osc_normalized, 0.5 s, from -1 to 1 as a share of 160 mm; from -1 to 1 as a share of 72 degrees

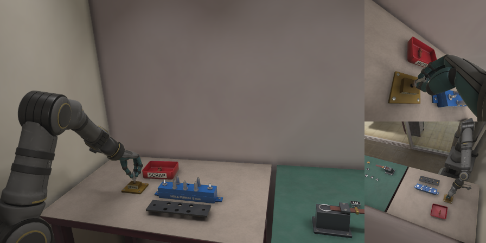R 545 60 60, 7 -3 -100, 92 -39 7, 4, tips 13 31 104, 20 49 105, 5 47 105. Camera -260 -556 534, 86 43 -28, 42 -90 -8

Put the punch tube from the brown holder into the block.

[0.052, -0.570, 0.282, -0.001, 0.002, -0.072, 1.00, 0.000, 0.000, 0.000, 0.000, 0.000, 0.000, 0.000, 0.000, 0.000]
